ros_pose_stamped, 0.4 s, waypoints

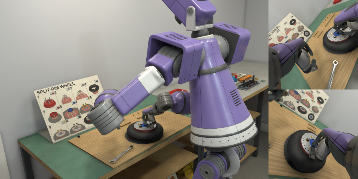R 326 11 68, 13 -4 -99, 97 -21 14, 2, tips 18 34 106, 18 58 108, 6 45 63, -10 42 56. L 357 196 122, 0 0 -100, -86 51 0, 9, tips 17 -30 106, 18 -64 108, 6 -43 74, -10 -40 66. Base. Camera -591 967 709, 69 -65 -31, -70 -71 -5
right_pose: {position: {x: 0.3257, y: 0.0106, z: 0.0678}, orientation: {x: 0.778, y: 0.624, z: 0.039, w: 0.058}}
right_gripper: {position: 0.0021}
right_thumb: {thumb_x: 0.0178, thumb_y: 0.0343, thumb_z: 0.1055}
right_index: {index_x: 0.0184, index_y: 0.0581, index_z: 0.1080}
right_middle: {middle_x: 0.0065, middle_y: 0.0447, middle_z: 0.0634}
right_ring: {ring_x: -0.0098, ring_y: 0.0425, ring_z: 0.0564}
left_pose: {position: {x: 0.3565, y: 0.1955, z: 0.1222}, orientation: {x: -0.497, y: 0.868, z: -0.001, w: 0.001}}
left_gripper: {position: 0.0086}
left_thumb: {thumb_x: 0.0173, thumb_y: -0.0302, thumb_z: 0.1063}
left_index: {index_x: 0.0176, index_y: -0.0641, index_z: 0.1082}
left_middle: {middle_x: 0.0062, middle_y: -0.0434, middle_z: 0.0737}
left_ring: {ring_x: -0.0099, ring_y: -0.0401, ring_z: 0.0657}
base: {forward: 0.0000, left: 0.0000, turn_left: 0.000}

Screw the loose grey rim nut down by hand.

right_pose: {position: {x: 0.3277, y: 0.0117, z: 0.0670}, orientation: {x: 0.667, y: 0.742, z: 0.029, w: 0.063}}
right_gripper: {position: 0.0039}
right_thumb: {thumb_x: 0.0177, thumb_y: 0.0333, thumb_z: 0.1055}
right_index: {index_x: 0.0184, index_y: 0.0591, index_z: 0.1080}
right_middle: {middle_x: 0.0065, middle_y: 0.0448, middle_z: 0.0633}
right_ring: {ring_x: -0.0098, ring_y: 0.0416, ring_z: 0.0570}
left_pose: {position: {x: 0.3568, y: 0.1961, z: 0.1221}, orientation: {x: -0.497, y: 0.868, z: -0.001, w: 0.001}}
left_gripper: {position: 0.0090}
left_thumb: {thumb_x: 0.0181, thumb_y: -0.0300, thumb_z: 0.1065}
left_index: {index_x: 0.0183, index_y: -0.0642, index_z: 0.1082}
left_middle: {middle_x: 0.0062, middle_y: -0.0435, middle_z: 0.0739}
left_ring: {ring_x: -0.0099, ring_y: -0.0400, ring_z: 0.0658}
base: {forward: -0.0002, left: 0.0005, turn_left: 0.000}
